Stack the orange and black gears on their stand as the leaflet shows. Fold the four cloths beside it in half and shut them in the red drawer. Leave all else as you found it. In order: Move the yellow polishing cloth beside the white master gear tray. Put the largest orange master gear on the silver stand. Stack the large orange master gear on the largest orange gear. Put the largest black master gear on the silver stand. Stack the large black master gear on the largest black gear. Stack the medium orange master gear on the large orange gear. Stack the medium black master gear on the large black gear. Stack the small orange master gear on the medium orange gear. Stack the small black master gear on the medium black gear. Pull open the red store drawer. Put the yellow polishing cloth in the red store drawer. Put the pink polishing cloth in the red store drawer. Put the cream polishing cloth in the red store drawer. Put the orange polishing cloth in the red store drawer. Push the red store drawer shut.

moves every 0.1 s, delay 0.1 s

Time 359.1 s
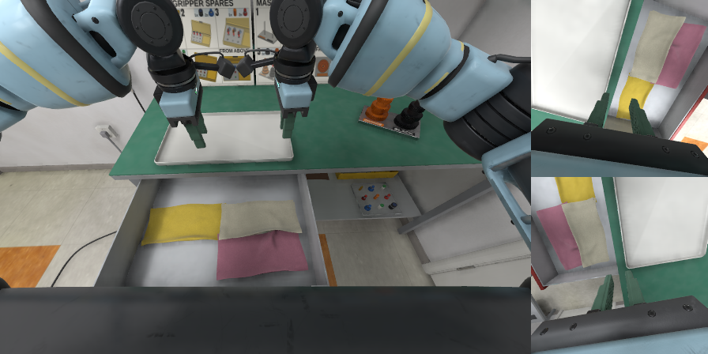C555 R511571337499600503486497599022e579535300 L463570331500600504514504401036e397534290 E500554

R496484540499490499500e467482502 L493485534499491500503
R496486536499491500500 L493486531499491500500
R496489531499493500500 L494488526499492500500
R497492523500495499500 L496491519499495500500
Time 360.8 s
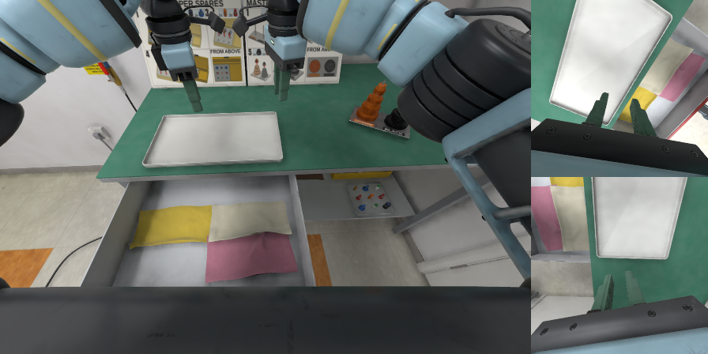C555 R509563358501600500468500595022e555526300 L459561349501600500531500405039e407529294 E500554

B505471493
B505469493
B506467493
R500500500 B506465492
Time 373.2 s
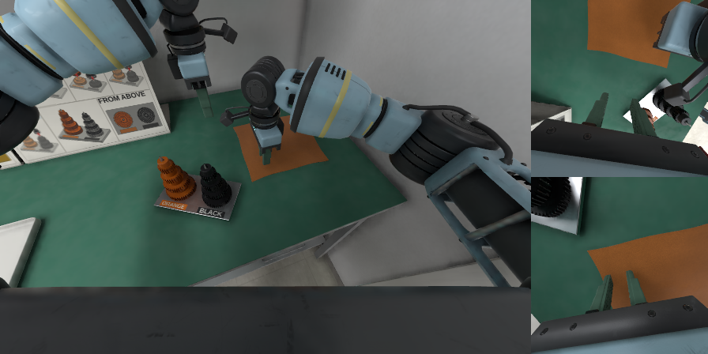C555 R500598337500600500469499595025e568550301 L465566349500600500531500405039e411530296 E500554

R519496519 L516515504
R519495520 L516515504
R520496520500500500504 L516515504
R520497520 L516516503
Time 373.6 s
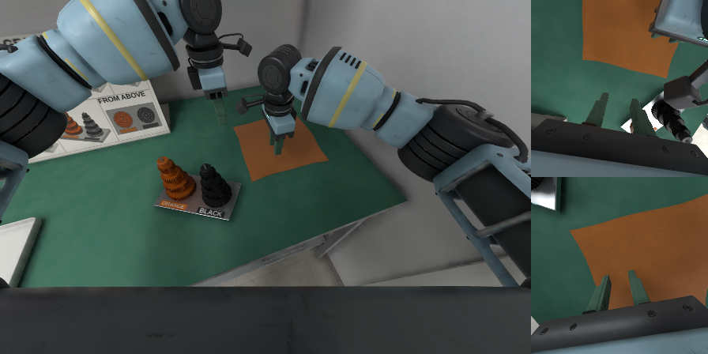C555 R508596346500600500469500595031e571548301 L472572351500600500531500405039e417533298 E500554

R519499520 L516517503
R518500519 L517518504
R519501519500500500503 L517519504
R519502520 L517520503e516506503
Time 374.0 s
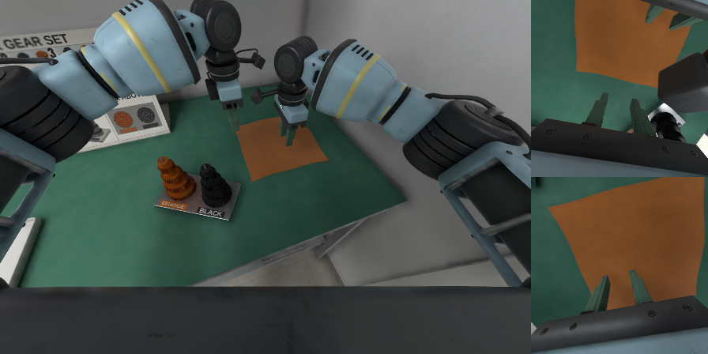C555 R516595354499600500469500595035e572547301 L479580353500600500531500405039e424537299 E500554

R519503520 L516520504
R518504519 L516519504
R518505518 L516521504
R515508516 L513522503
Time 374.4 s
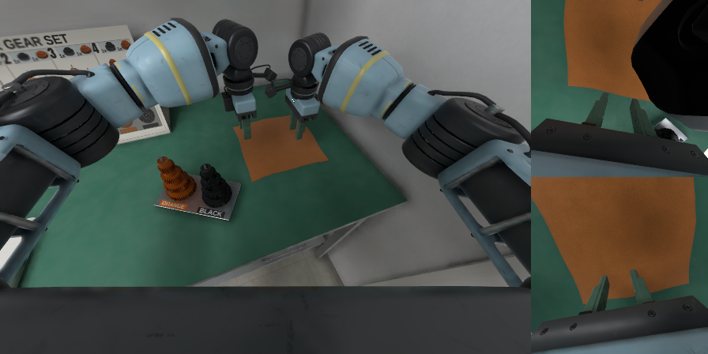C555 R524596363499600500469500595038e571547301 L486588354500600500531500405039e431540300 E500554

R512511513 L511522502
R508513509 L507521501
R504513505 L504519501
R502511503 L502515501
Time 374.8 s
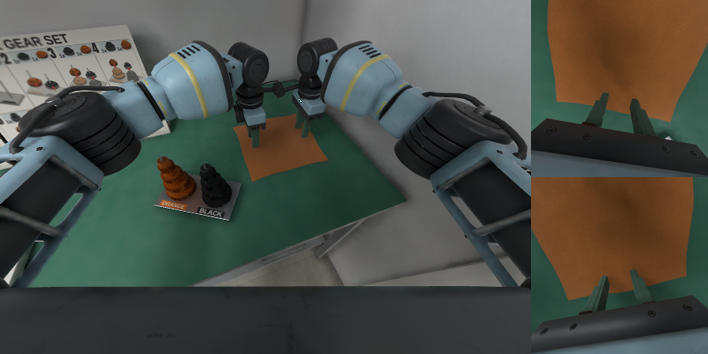C555 R530600368499600500469500595038e568547301 L491598355500600500531500405039e436545300 E500554

R501508502 L502509500
L501504500
hold
hold
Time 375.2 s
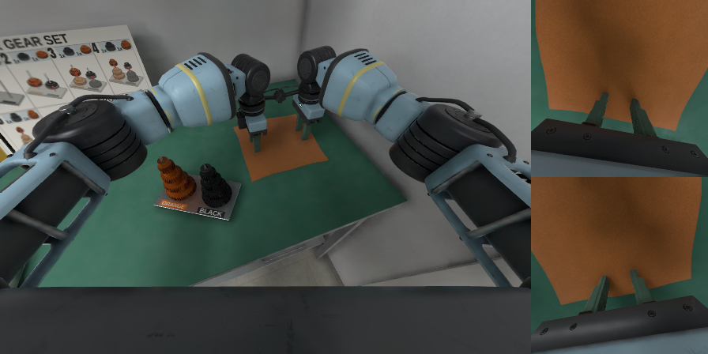C555 R530604369500600500469500595038e567549301 L492602356500600500531500405039e437547300 E500554

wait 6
R500501500 L500501500
R500502500 L500502500
R500504500 L500503500
R500504500 L500504500
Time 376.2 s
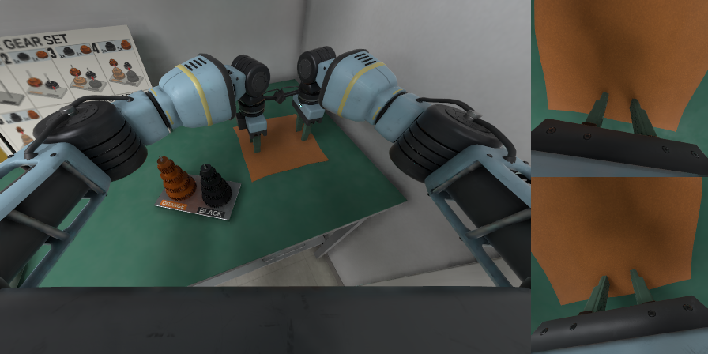C555 R530604369499600500469500595038e567549301 L492602356500600500531500405039e437548300 E500554

R500504500 L500504500
R500503500 L500504500
R500504500 L500504500
R500505500
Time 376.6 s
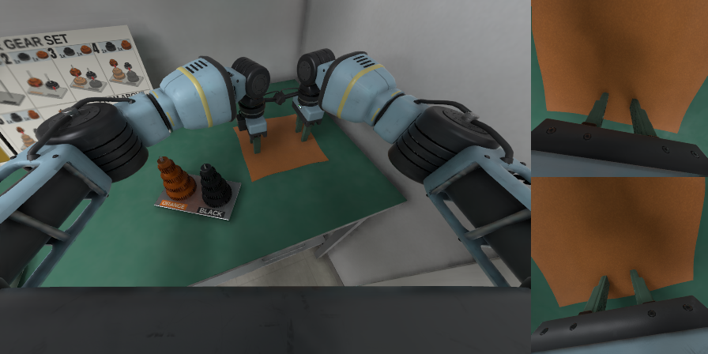C554 R530605369500600500469499595038e567550301 L492604356500600500531500405039e437548300 E500554

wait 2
R500504500500500500493 L500504500499500501492
hold
L500504500500500500500
hold
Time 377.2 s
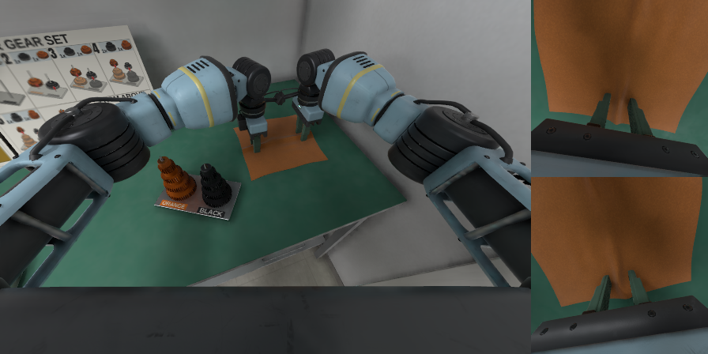C554 R530605369500600500469500595031e567550301 L492604356500600500531500405031e438548300 E500554

R500504500500500500490 L499504500500500500490
hold
L499504501
hold
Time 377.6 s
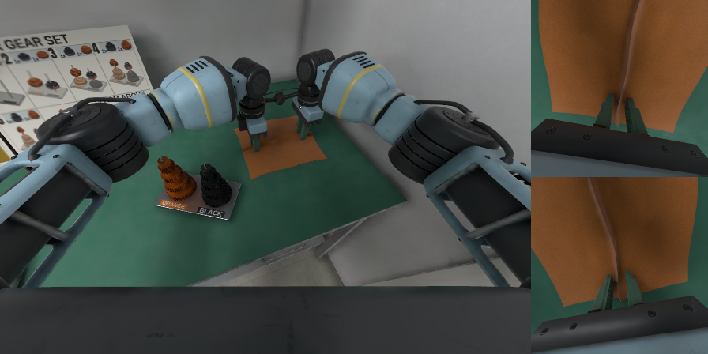C554 R530605369500600500469499595021e567550301 L492604356500600501531501405021e437548300 E500554

R500505501500500500490 L500504501499500500490
hold
R500504501
hold
R500504501500500500494 L499504500500500500494
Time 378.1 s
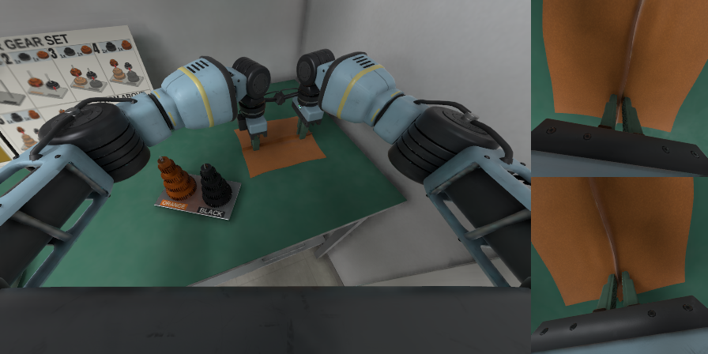C554 R530605369500600501469499595011e567550301 L492604356500600500531500405011e438548301 E500554

R500504500500500500494 L499504500500500500494
hold
hold
hold
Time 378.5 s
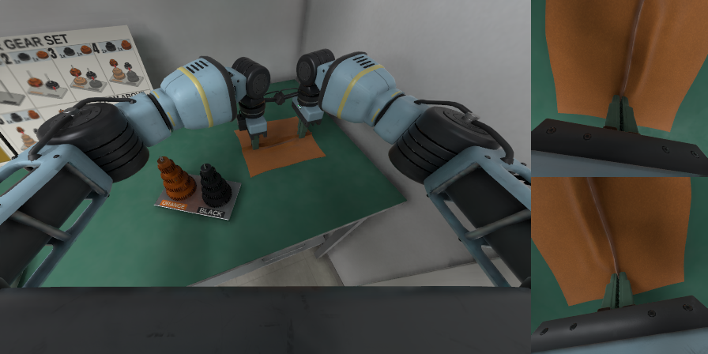C554 R530605369500600501469499595002e567550301 L492604356500600500531500405002e437548300 E500554

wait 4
R501505501
hold
R501504500
hold
hold
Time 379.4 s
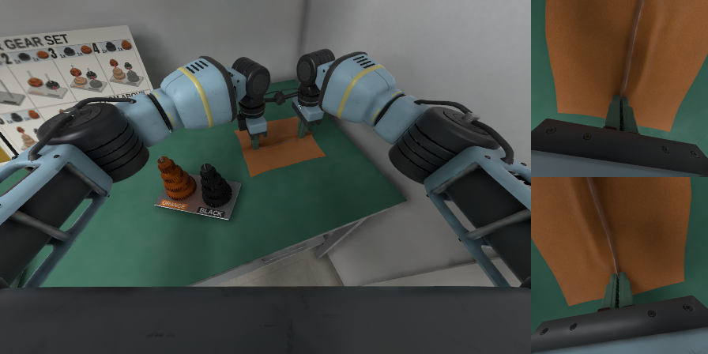C554 R530605369499600501469499595002e567550301 L492604356500600500531500405002e437548300 E500554

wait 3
R500505501
hold
hold
R501504500
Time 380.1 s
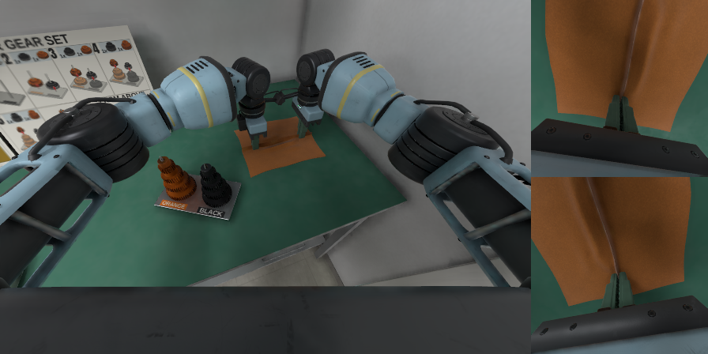C554 R530605369500600501469499595002e567550301 L492604356500600500531500405002e437548300 E500554

hold
hold
hold
hold
hold
R501505500
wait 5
R501504501
hold
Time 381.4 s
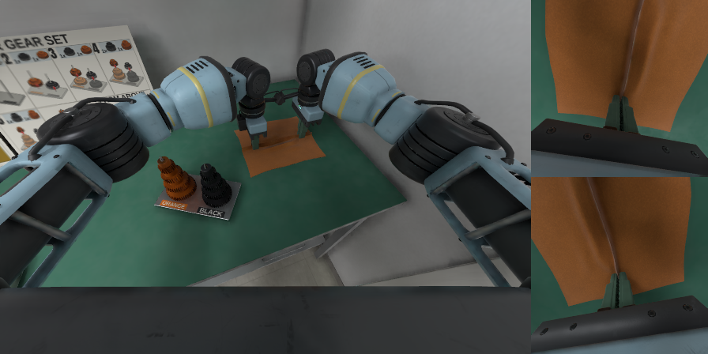C554 R530605369499600501469499595002e567550301 L492604356500600500531500405002e437548300 E500554

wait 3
R500505500
L500505500
hold
R501504500 L500504500
hold
hold
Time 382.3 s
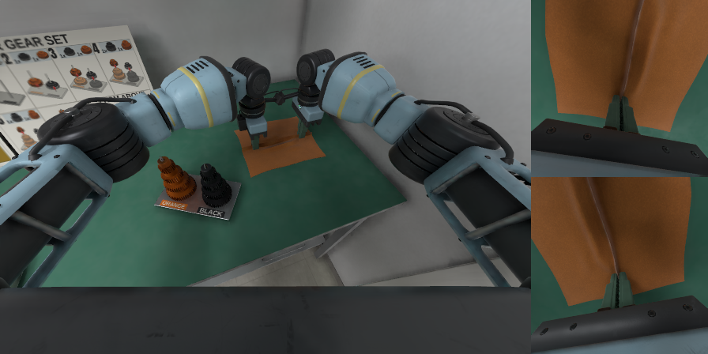C554 R530605369500600501469499595002e567550301 L492604356500600500531500405002e437548300 E500554

hold
hold
R501505501
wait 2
R501504500
hold
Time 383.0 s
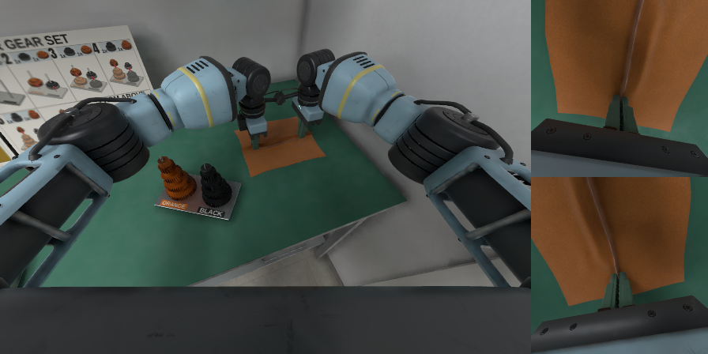C554 R530605369499600501469499595002e567550301 L492604356500600500531500405002e437548300 E500554

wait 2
R501502500 L500502500
R501499500 L500499500
R501493501 L500493500
R500487501 L499487501
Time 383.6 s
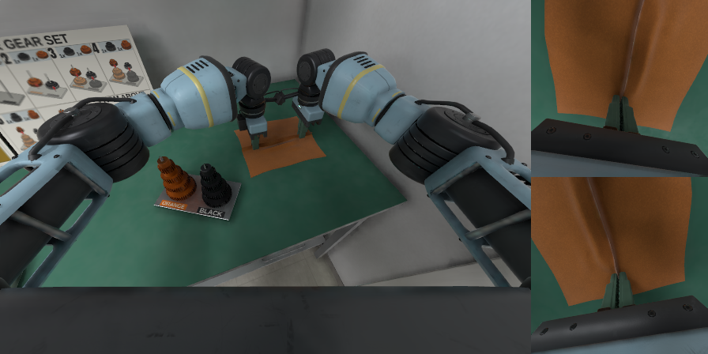C555 R530605369500600500469499595002e567550301 L492603356500600500531500405002e437548300 E500554

R500482500 L499482500
R500480499499500499500 L500480500
R501479500 L500479500
R500480500 L500479500
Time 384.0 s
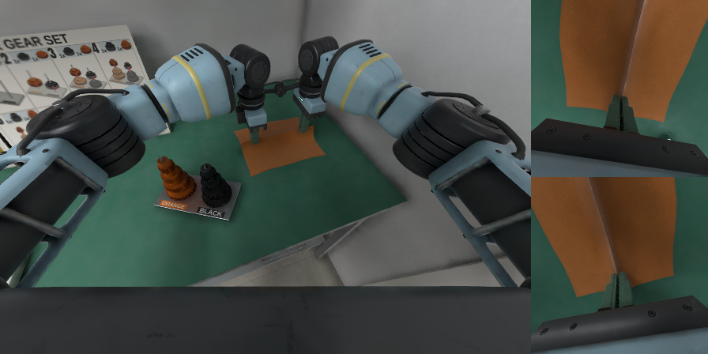C555 R530598369500600500469500595002e567546301 L492596356500600500531500405002e437545300 E500554

R500479500 L500480500
R500479500 L500479501
R500480500 L500480500
R499480500 L500479500
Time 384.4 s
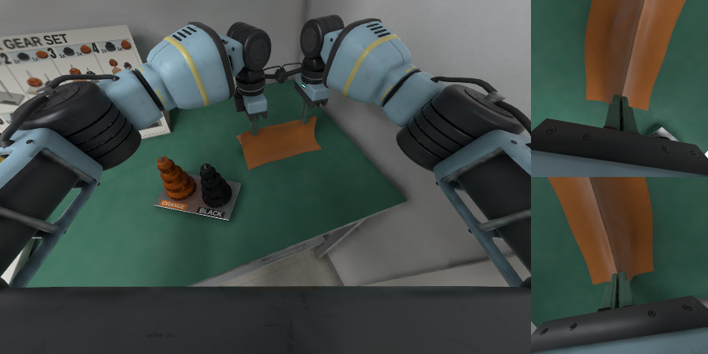C555 R531589369500600500469500595002e566542301 L492587356500600500531500405002e437541301 E500554

R499479500 L500479500
R500479500 L500479501
R500479500 L500479501e502485498
R500480500 L500480500
